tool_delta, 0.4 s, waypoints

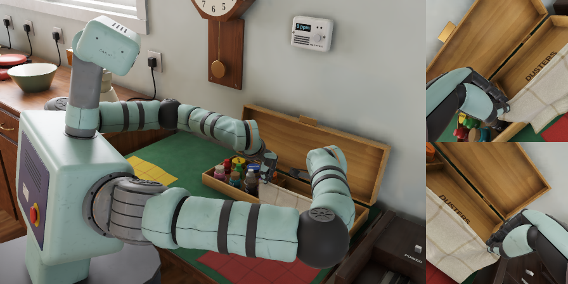R 309 610 855, 2 100 3, 65 -4 76, 0, tips 10 35 104, 18 38 104, 4 43 106. L 159 610 987, 2 100 3, -66 4 -75, 0, tips 14 -29 103, 18 -41 105, 4 -35 103. Base. Camera 733, 0 45 89, 100 0 0

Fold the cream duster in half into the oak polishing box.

R500521520494500500501t507532481i496480488m500488493 L500480520504500500500t502471485i496523486m501507495
